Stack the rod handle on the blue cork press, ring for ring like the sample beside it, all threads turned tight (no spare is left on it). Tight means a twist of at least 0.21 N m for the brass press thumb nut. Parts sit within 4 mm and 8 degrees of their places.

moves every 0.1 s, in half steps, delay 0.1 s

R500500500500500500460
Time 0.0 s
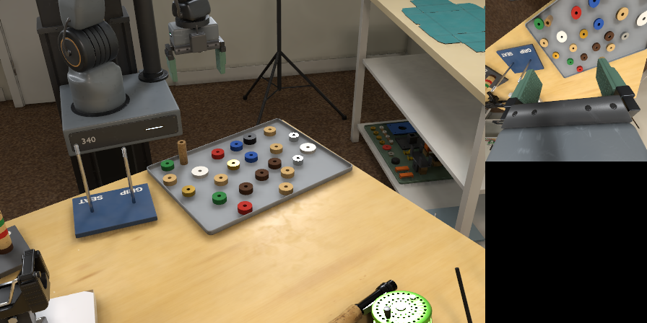C533 R470619524500600500596500529094e407544575

R502504506503504500460
R507514515507508502460
R513524525514514504500
R518534534519520504460
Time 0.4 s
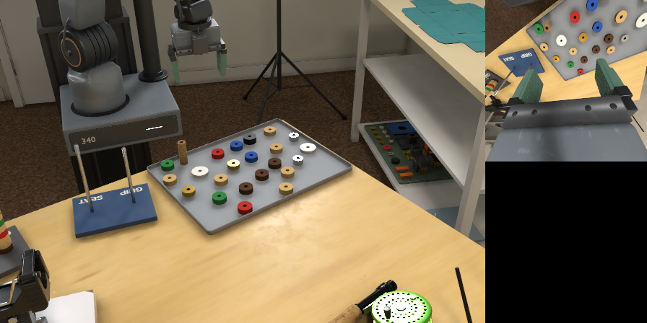C533 R471621526499600503597500525086e408544574

R522538542522524505463
R523540543524524503500
R525540545524524501500
R525540545524526501500
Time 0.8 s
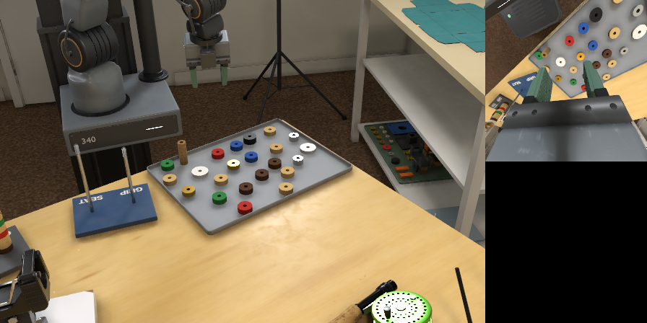C533 R476630535498598520600500508050e414546571

R525540545524526501500
R525540542524524498500
R525540542525524495500
R526540543525526495500
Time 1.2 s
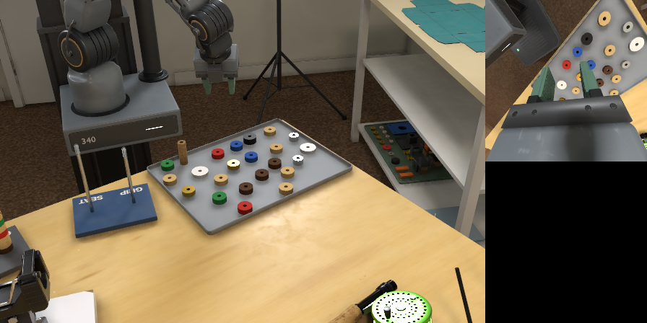C533 R482638545504593538599500489045e419548568

R528538542525526495500
R528538542523526493500
R525538542523524493500
R526538541522524492500
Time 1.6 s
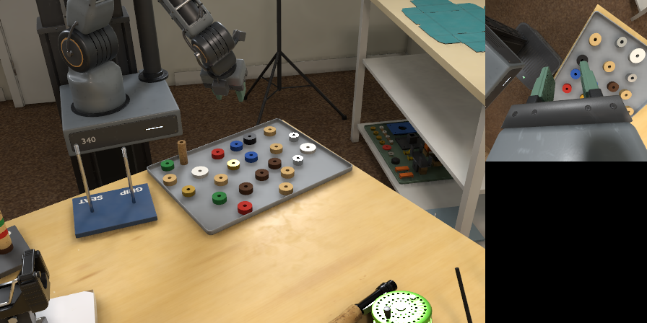C533 R488647554517584551595500469045e424550565

R523530533518520493500
R515522524512514495500
R508512512507508496500
R503506503503504497500
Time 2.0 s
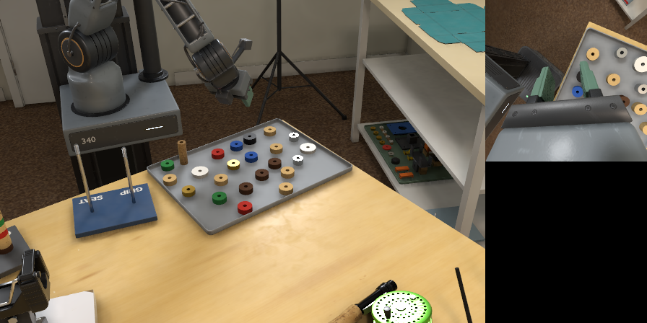C533 R492653560527577558590500457045e429553563

R500500500
R500498500
hold
hold
B502500501
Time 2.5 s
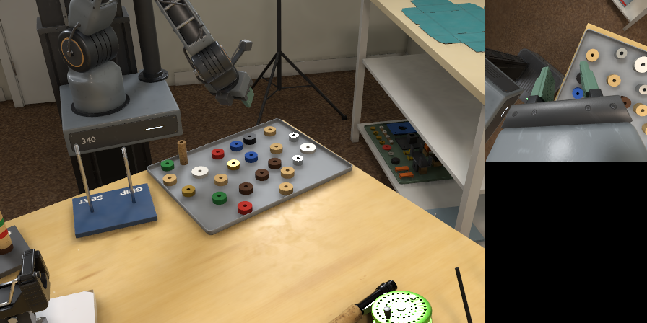C533 R492653561528576558590500456045e429553563

B510500508
B523500518
B531501525
B528501522
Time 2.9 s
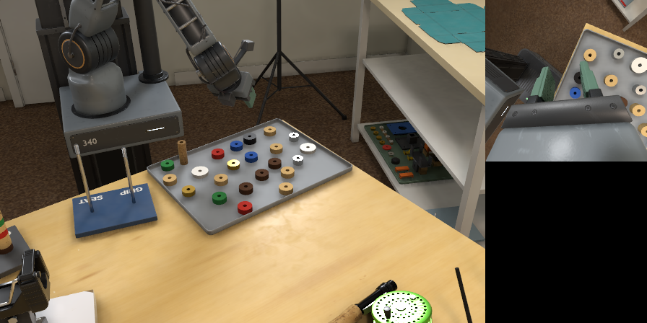C533 R494653559527576559591500458045e431553559

B515500511
hold
hold
hold
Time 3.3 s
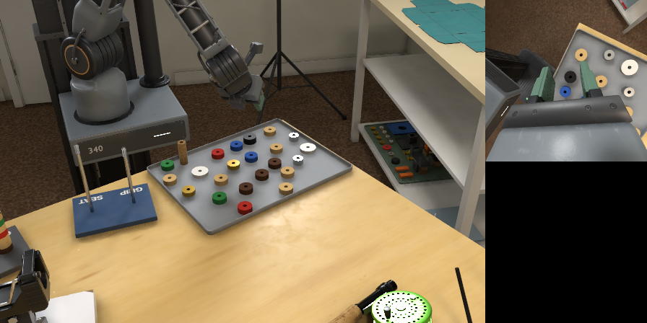C533 R498653556524576560593500463045e435553554

hold
hold
R500514500
R500530500
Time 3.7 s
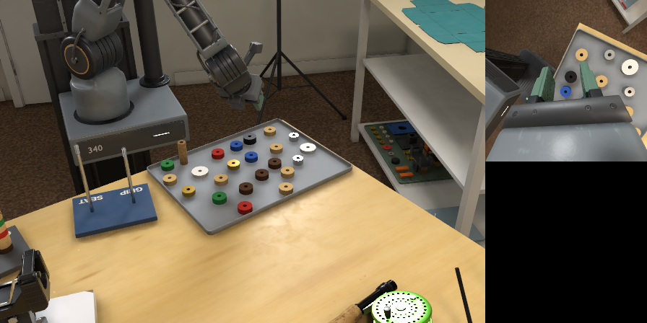C533 R498653555524576560593500462045e435553554

R502544499
R502552499
R502546499
R500532500
